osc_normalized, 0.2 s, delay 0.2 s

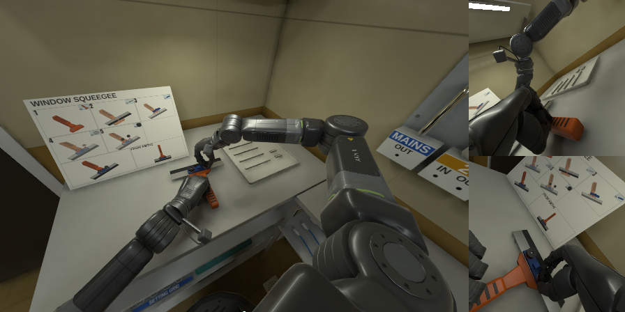R 535 -278 838, -1 0 -100, 94 35 0, 22, tips 15 28 125, 24 65 126, 6 65 125, -10 40 66, -21 39 59. L 421 -218 831, 32 -52 -79, -41 68 -61, 0, tips 21 -44 80, 17 -51 125, 6 -44 74, -10 -40 66, -22 -39 60. Base. Head -39 36. Camera 123 -56 1300, 55 -50 -67, -62 -78 8

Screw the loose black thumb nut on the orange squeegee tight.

[0.000, 0.000, 0.004, -0.018, 0.001, -0.533, 0.95, 0.016, 0.151, -0.085, -0.012, -0.077, -0.031, -0.006, -0.074, -0.037, 0.000, 0.000, -0.012, 0.000, 0.000, -0.013, 0.000, 0.000, 0.000, 0.000, 0.000, 0.000, 1.00, 0.000, 0.000, 0.000, 0.000, 0.000, 0.000, 0.000, 0.000, 0.000, 0.000, 0.000, 0.000, 0.000, 0.000, 0.000, 0.000, 0.000, 0.000, 0.000, 0.000]
